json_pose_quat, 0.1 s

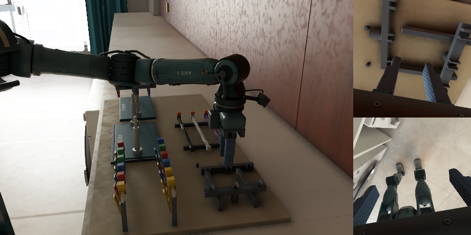R 395 -133 258, 0 0 -100, 0 -100 0, 110. L 551 467 90, -2 -1 -100, 65 -76 0, 36. Base. Camera 878 -189 481, -54 75 -37, 82 58 -2
{"right": {"position": [0.395, -0.133, 0.258], "rotation": [0.000, -1.000, 0.001, 0.000], "gripper": 0.110}, "left": {"position": [0.551, 0.467, 0.090], "rotation": [0.003, 0.937, 0.349, -0.011], "gripper": 0.036}, "base": [0.000, 0.000, 0.000]}

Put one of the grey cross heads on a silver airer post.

{"left": {"position": [0.547, 0.476, 0.090], "rotation": [0.012, 0.973, 0.223, -0.053]}}
